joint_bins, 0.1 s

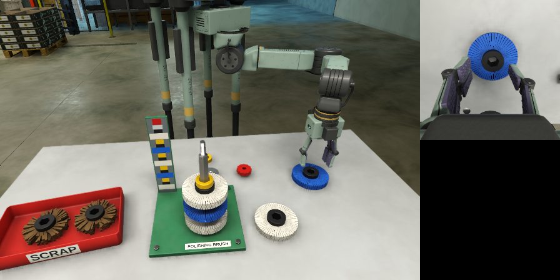R joints -46 89 83 106 89 97 150, 709 -54 73, 0 0 -100, -50 -87 0, 66. Torso joints 616. Base. Camera 1049 -675 563, -69 47 -54, 58 82 -3

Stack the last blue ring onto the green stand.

128 128 128 129 128 128 136 140 128 128 128 128
